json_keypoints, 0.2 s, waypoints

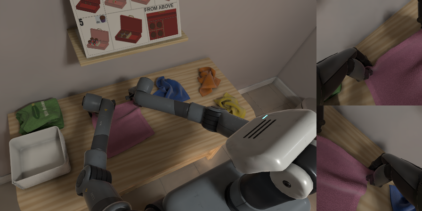R 694 -60 805, -18 1 -98, 98 -2 -18, 0, tips 15 44 121, 24 56 124, 6 56 124, -13 51 121. L 702 150 807, -16 -1 -99, -99 1 16, 0, tips 16 -44 121, 24 -57 124, 6 -56 124, -13 -52 121. Base. Camera 66 227 1757, 48 -34 -81, -46 -88 10
{"right": {"points": [715.0, -61.5, 923.0, 684.2, -59.9, 806.6, 703.8, -60.2, 803.1], "thumb": [15.2, 43.9, 121.2], "index": [24.3, 55.7, 124.1], "middle": [5.6, 55.8, 123.9], "ring": [-12.9, 50.7, 121.0]}, "left": {"points": [721.0, 150.3, 925.4, 692.2, 149.6, 808.5, 711.9, 149.5, 805.4], "thumb": [16.1, -44.0, 121.3], "index": [24.4, -56.9, 123.9], "middle": [5.6, -56.4, 124.3], "ring": [-13.0, -51.5, 121.1]}, "base": [0.0, 0.0, 0.000]}

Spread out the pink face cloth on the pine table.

{"right": {"points": [707.4, -61.7, 932.2, 679.4, -61.1, 815.1, 699.1, -61.2, 812.1], "thumb": [22.0, 72.5, 105.2], "index": [22.4, 36.6, 115.1], "middle": [5.6, 46.9, 119.6], "ring": [-13.0, 51.1, 121.0]}, "left": {"points": [712.0, 150.4, 934.5, 685.4, 149.9, 817.1, 705.2, 149.7, 814.3], "thumb": [21.6, -72.8, 105.3], "index": [22.5, -38.7, 115.6], "middle": [5.6, -45.5, 119.1], "ring": [-13.1, -51.5, 121.1]}}
